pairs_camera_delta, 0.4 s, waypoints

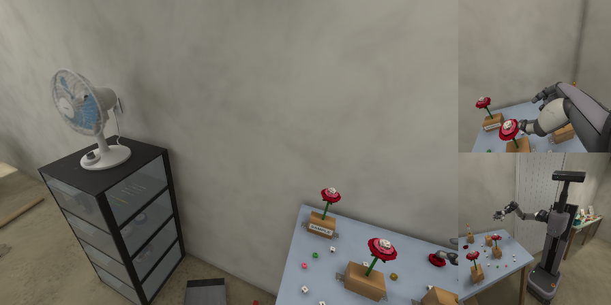R 402 173 371, -39 14 91, 88 -25 41, 25, tips 13 13 105, 13 66 105, 6 36 63, -8 34 55. Base. Camera 1387, 0 -87 -50

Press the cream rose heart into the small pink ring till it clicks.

position x=+4 y=+0 z=-6 rotation rx=-0.1 ry=+0.0 rz=+0.0 grip=-1 thumb thumb_x=+0 thumb_y=+1 thumb_z=+0 index index_x=+0 index_y=+0 index_z=+1 middle middle_x=+0 middle_y=+0 middle_z=+0 ring ring_x=+0 ring_y=+1 ring_z=+0 | base forward=+0 left=+0 turn_left=+0.0
